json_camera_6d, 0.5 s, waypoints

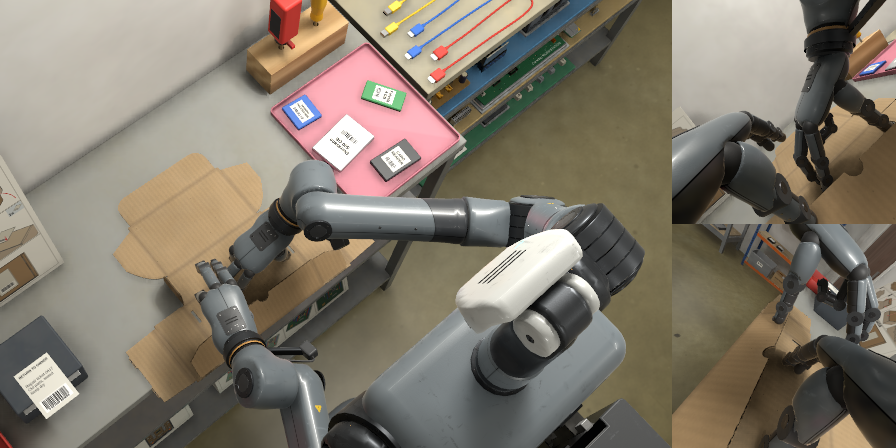R -136 84 1616, -14 39 91, -79 51 -34, 96, tips 17 -14 122, 29 106 123, 6 108 124, -13 40 67. L -185 125 1533, -30 -2 95, 37 92 13, 90, tips 22 0 126, 29 -106 123, 6 -107 125, -13 -40 67. Camera 1544, 11 -39 -92
{"right": {"position": [-0.136, 0.084, 1.616], "rotation": [0.592, 0.770, -0.237, -0.794, 0.507, -0.336], "gripper": 0.096, "thumb": [0.017, -0.014, 0.122], "index": [0.029, 0.106, 0.123], "middle": [0.006, 0.108, 0.124], "ring": [-0.013, 0.040, 0.067]}, "left": {"position": [-0.185, 0.125, 1.533], "rotation": [0.881, -0.389, 0.270, 0.367, 0.921, 0.130], "gripper": 0.090, "thumb": [0.022, 0.000, 0.126], "index": [0.029, -0.106, 0.123], "middle": [0.006, -0.107, 0.125], "ring": [-0.013, -0.040, 0.067]}}

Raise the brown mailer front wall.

{"right": {"position": [-0.134, 0.090, 1.627], "rotation": [0.598, 0.762, -0.249, -0.796, 0.526, -0.301], "gripper": 0.096, "thumb": [0.017, -0.011, 0.122], "index": [0.029, 0.106, 0.124], "middle": [0.006, 0.103, 0.127], "ring": [-0.013, 0.040, 0.067]}, "left": {"position": [-0.186, 0.179, 1.522], "rotation": [0.880, -0.391, 0.268, 0.361, 0.919, 0.156], "gripper": 0.092, "thumb": [0.019, 0.003, 0.124], "index": [0.030, -0.106, 0.124], "middle": [0.006, -0.107, 0.125], "ring": [-0.013, -0.040, 0.067]}}
